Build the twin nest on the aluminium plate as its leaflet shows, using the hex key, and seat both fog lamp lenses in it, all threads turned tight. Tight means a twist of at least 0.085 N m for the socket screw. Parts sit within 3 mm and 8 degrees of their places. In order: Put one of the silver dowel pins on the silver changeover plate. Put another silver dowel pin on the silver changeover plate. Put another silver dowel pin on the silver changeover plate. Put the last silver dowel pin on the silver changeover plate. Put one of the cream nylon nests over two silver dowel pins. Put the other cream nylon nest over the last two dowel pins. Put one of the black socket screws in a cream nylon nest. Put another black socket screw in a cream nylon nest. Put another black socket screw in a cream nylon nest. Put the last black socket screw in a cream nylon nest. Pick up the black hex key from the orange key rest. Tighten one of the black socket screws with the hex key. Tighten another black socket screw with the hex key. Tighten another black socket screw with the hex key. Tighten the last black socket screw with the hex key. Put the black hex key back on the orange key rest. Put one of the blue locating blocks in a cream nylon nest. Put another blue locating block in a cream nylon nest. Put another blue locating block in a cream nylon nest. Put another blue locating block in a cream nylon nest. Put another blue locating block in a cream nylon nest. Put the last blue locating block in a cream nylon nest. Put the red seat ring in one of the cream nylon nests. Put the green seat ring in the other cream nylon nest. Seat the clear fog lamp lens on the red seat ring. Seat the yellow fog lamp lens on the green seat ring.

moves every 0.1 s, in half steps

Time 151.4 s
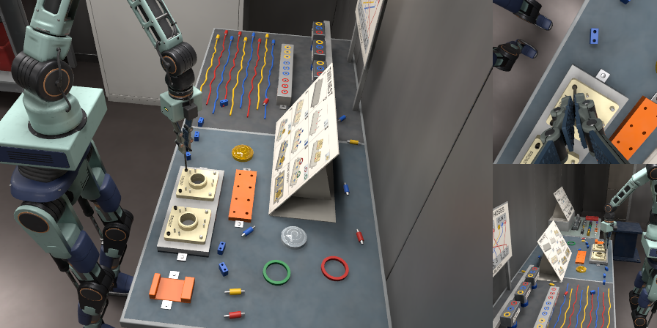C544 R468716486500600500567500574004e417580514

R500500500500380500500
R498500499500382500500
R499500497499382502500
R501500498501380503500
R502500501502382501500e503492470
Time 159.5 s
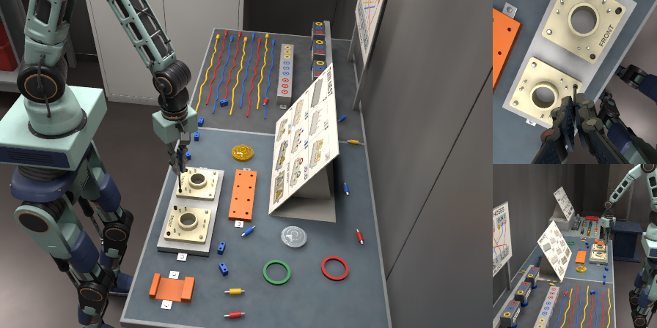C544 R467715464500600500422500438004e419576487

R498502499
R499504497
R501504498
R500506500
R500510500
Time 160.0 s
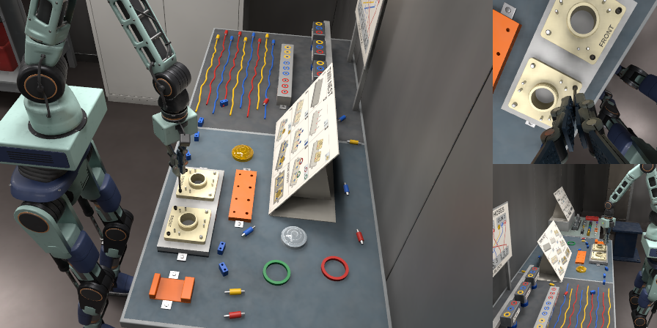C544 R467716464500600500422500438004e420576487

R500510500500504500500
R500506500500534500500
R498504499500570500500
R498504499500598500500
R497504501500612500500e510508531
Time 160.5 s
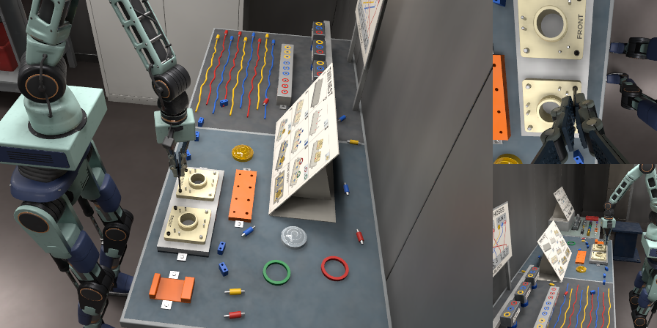C544 R467717464500600501401500489004e421577489

R499504502497618501500
R499504502497622501500
R499504502500622500500
R499504502500622500500e514514540
R499504502500620500500
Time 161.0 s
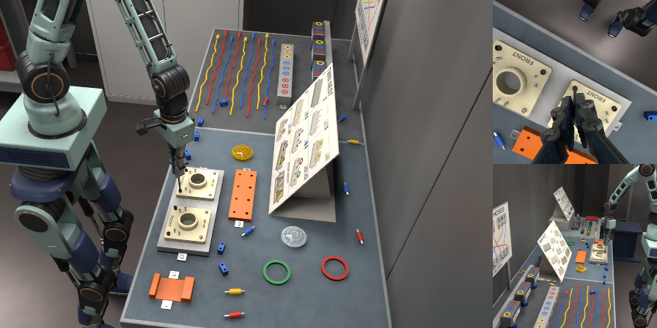C544 R466717464500600500446500584004e423579498

R501504503498620499500e518520551
R501504503498622499500
R501504503500620500500
R502504501500620500500e520530555
R504504502500622500500
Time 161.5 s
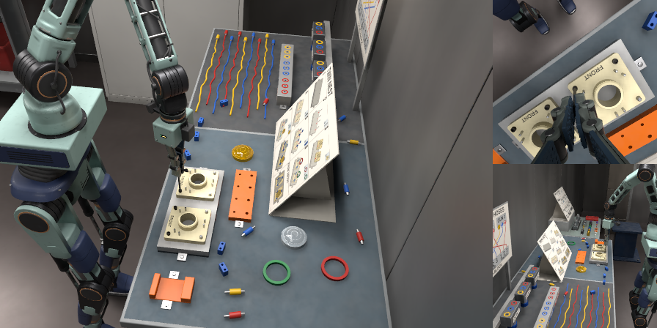C544 R466717465500600501553499585004e427584511

R504504502499622502500
R504504502498620499500e520542559
R504504502498620499500
R504504502498620499500
R504504502498620499500e519550552
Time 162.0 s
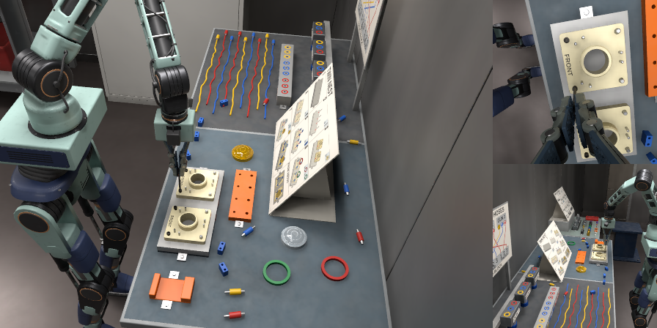C544 R467717465500600500599500489004e432595526

R504504502498622499500
R504504502498622499500e517552544
R503504499498618499500
R503504499499606497500e515546531
R502506501499588497500
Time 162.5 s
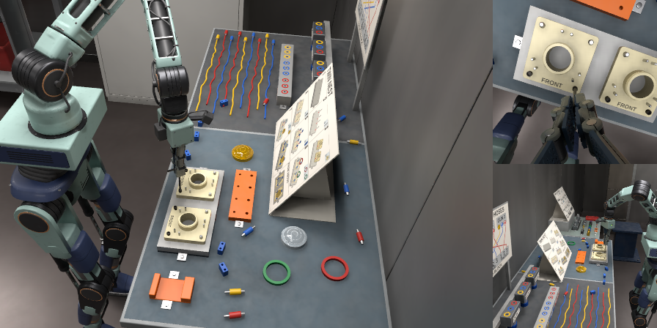C544 R467718464500600500541500409004e437608536

R502504501500552500500
R502504501500520500500
hold
hold
R502494501500496500500
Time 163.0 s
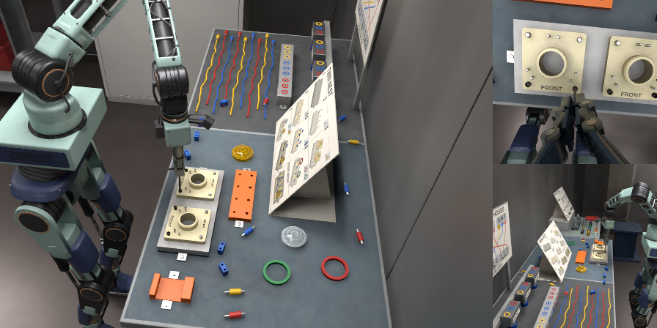C544 R467718464500600500526500403004e437610538

R504484502500486500500
R502484501500452500500
R499492502501418498500e486464481
R499500502500396500500e486460472
R499500502500386500500
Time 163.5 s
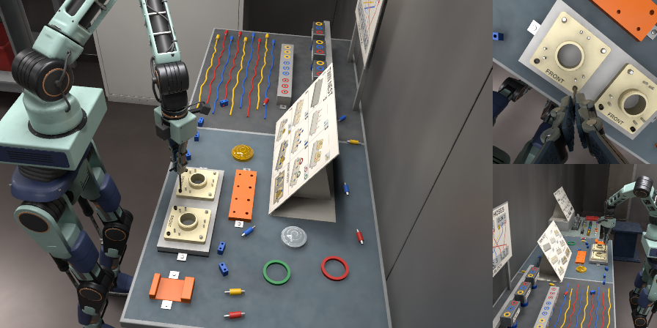C544 R467715465500600500580500440004e434603534

R497500501501380503500e480452457
R496500500501382503500
R498500499500380500500e480454453
R498500499500380500500
R498500499500382500500
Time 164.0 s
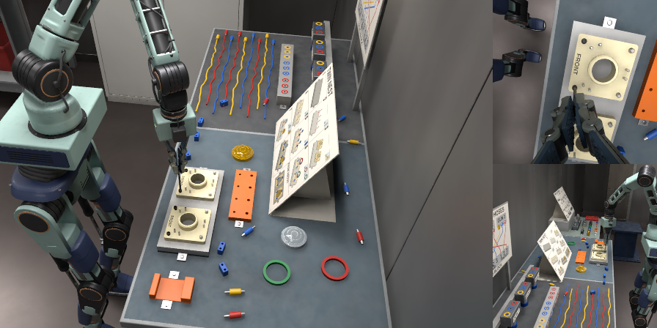C544 R466715465500600500589500546004e429590521

R498500499500382500500e480464445
R498500499502382501500
R498500499501380503500
R500498496500382500500e484476450
R500500496500382500500
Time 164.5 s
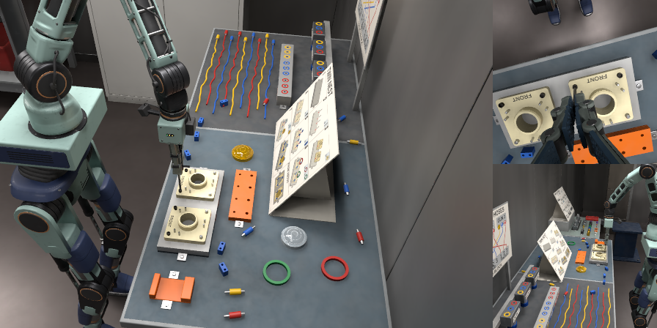C544 R466715464500600500498500600004e424581506

R498500499500382500500
R501500498500380500500
R501500498502380501500e493490464
R503500499502382501500
R503500499500382500500
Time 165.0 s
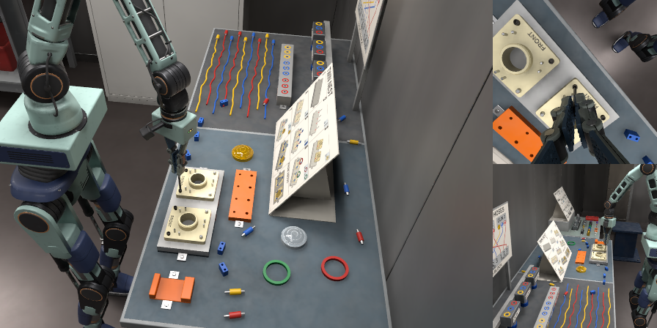C544 R467715464500600500409500542004e421577495

R501500498500380500500
R500500500500380500500e495496477
R502500501500384500500
R501500503502390501500
R502500501502404501500
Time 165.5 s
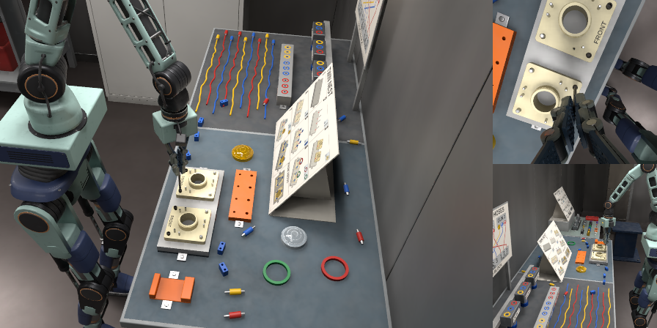C544 R467715464500600500420500440004e419576487

R500500500500440500500
R500500500
hold
hold
R500502500
R499502502
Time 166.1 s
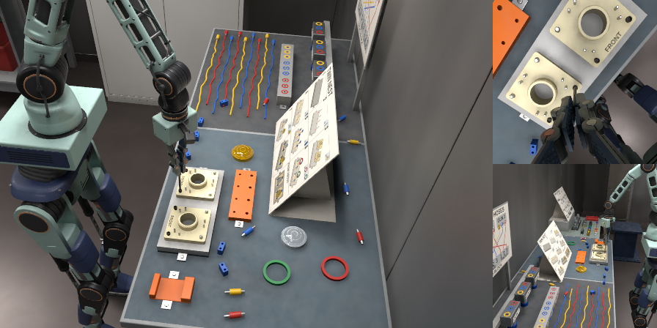C544 R467715464500600500432500427004e419576486

R499504502
R500506500
R500510500
R500510500500504500500
R500508500500526500500
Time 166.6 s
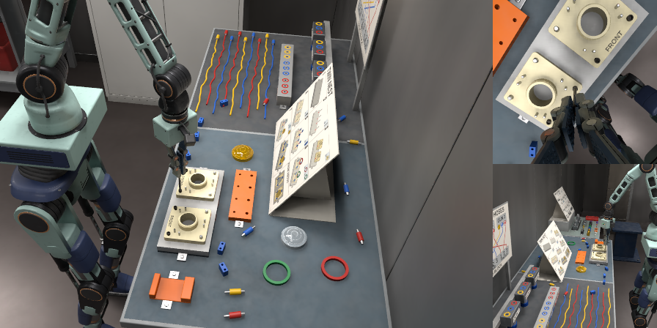C544 R467717464500600499431500428004e420576486

R498504499500554500500
R498504499500582500500
R497504501500604500500
R497504501500616500500
R497504501500618500500
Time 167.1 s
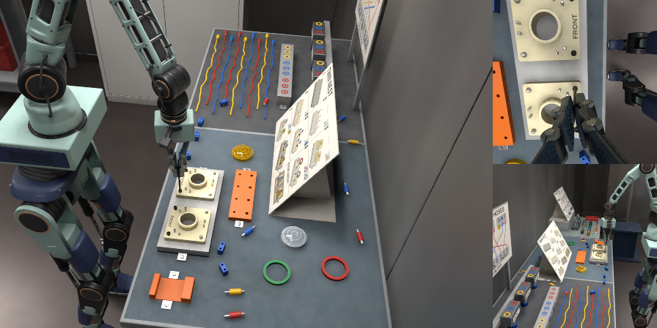C544 R467717464500600500400500497004e421577490

R499504502500620500500
R498504504499618502500
R498504504499618502500e514512540
R498504504500618500500
R500504504500616500500
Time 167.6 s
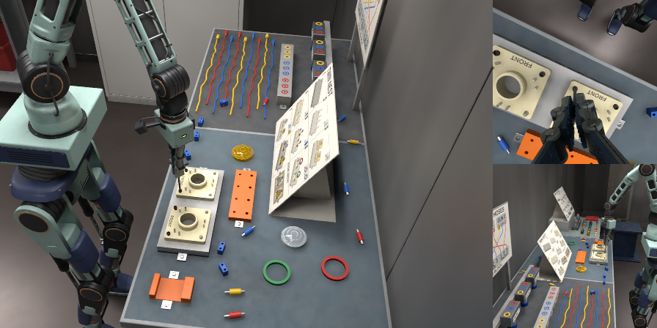C544 R466717464500600500451500587004e423579498

R501504503500618500500e517518548
R501504503500618500500
R503504504500620500500
R503504504500618500500e517528555
R503504504500616500500
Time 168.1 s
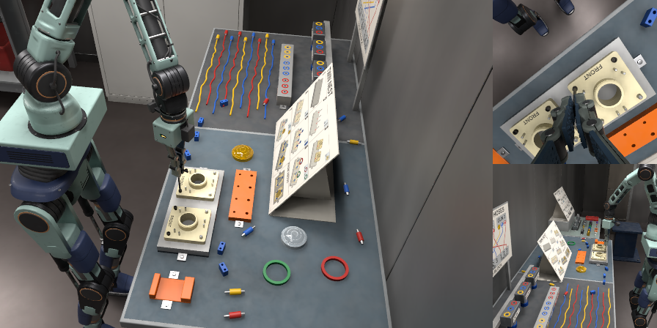C544 R466717465500600500556500583004e427584511

R503504504498616499500
R503504504498616499500
R504504502500618500500e522544555
R504504502500618500500
R504504502500618500500
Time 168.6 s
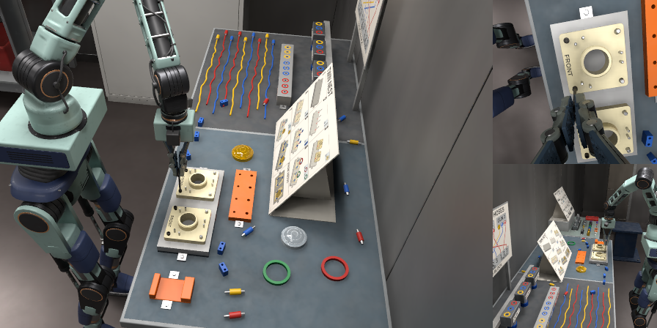C544 R467718465500600500599500489004e432594524

R504504502498616499500e520548550
R504504502498618499500
R504504502498614499500e518550542
R502504501500594500500
R502504501501572498500
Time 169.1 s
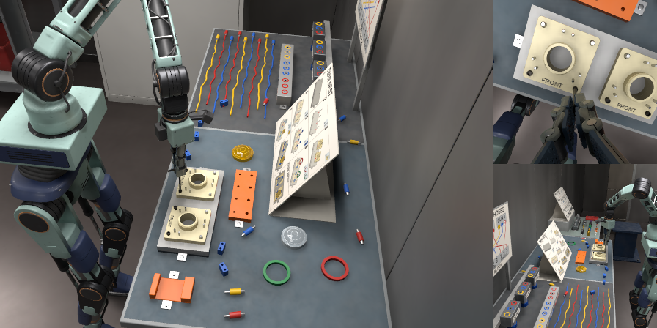C544 R467718465500600500543500410004e436606535

R502504501500540500500
R502504501500516500500
hold
hold
R504492502501496498500
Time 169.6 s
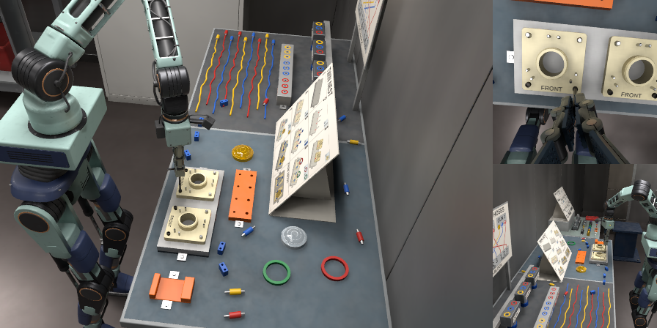C544 R467718465500600500526500403004e437607536

R504482502500486500500
R503484504500452500500e484480491
R500494504500418500500e484468480
R499500502502396501500
R497500501502386501500e482452458
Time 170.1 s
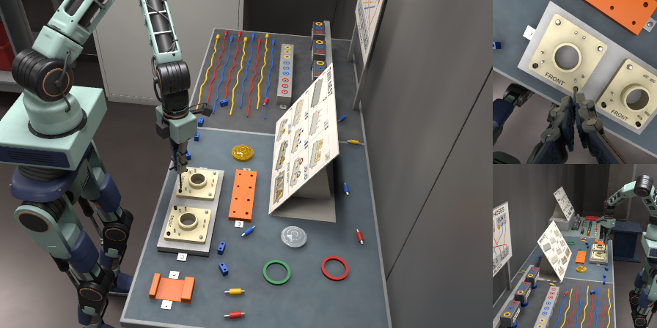C544 R467715465500600500573500431004e433600532

R497500501500382500500
R496500503500380500500
R496498500500380500500e480456450
R496500498502380501500
R496500498502382501500
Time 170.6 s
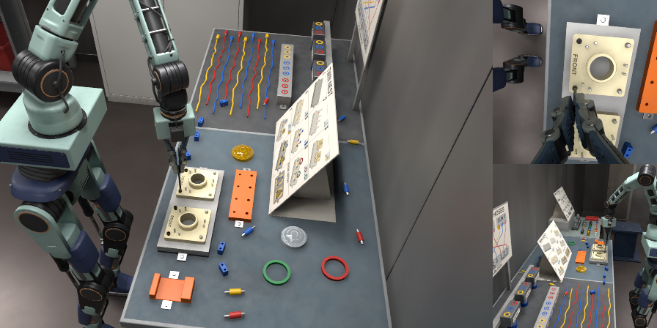C544 R466715466500600500593500536004e427587518

R499500497500384500500
R497500496500382500500e481472451
R496500498500380500500
R499500497499382502500
R500500496500382500500
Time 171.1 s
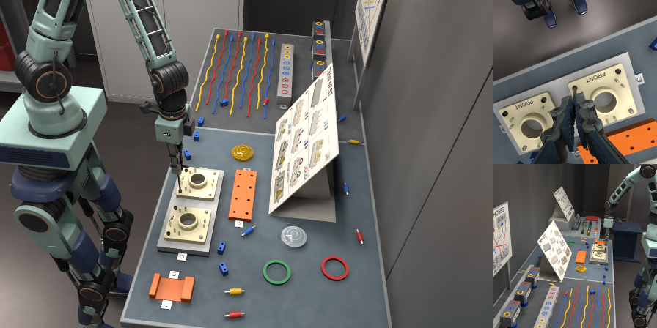C544 R466715465500600500509500600004e422580504

R502500496502380501500e491486458
R499500497502380501500
R501500498500382500500
R502500496500382500500
R503500499502380501500e497496473
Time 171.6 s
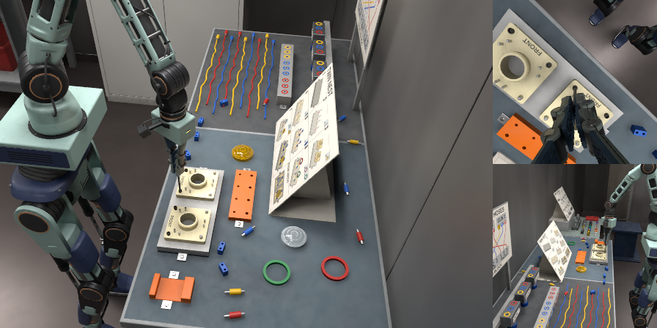C544 R466715464500600500414500551004e420577492

R504500500502382501500
R502500501500380500500
R503500499500382500500
R502500501500388500500
R504500502502402501500e499498486
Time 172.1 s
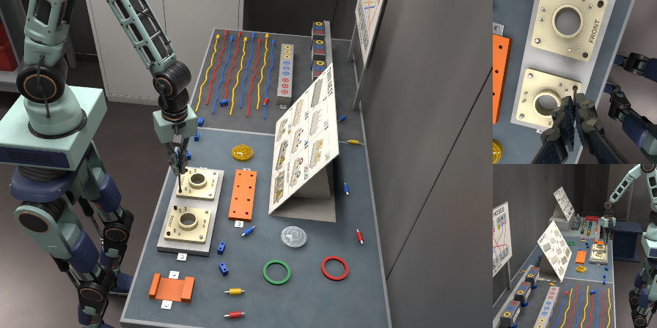C544 R467715464500600500415500447004e419576486

R502500501502440501500
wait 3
R500500500500500500500
hold
hold
R498502499
